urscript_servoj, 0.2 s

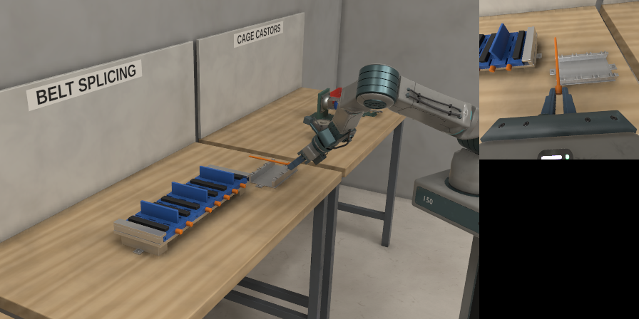R joints 10 63 -62 125 142 47 76, 340 -488 96, 33 -64 -70, -88 -47 1, 12. Torso joints 601. Base. Camera 1429 898 802, -50 -79 -36, -85 53 0
servoj([0.1659, 1.1037, -1.0850, 2.1806, 2.4700, 0.8120, 1.3224])
rq_move(227)
set_torso([0.601])
set_base([0.000, 0.000, 0.0000])

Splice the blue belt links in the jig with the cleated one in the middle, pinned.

servoj([0.0284, 1.0485, -1.0868, 2.1969, 2.4734, 0.6921, 1.3748])
rq_move(254)
set_base([0.000, 0.000, -0.0004])
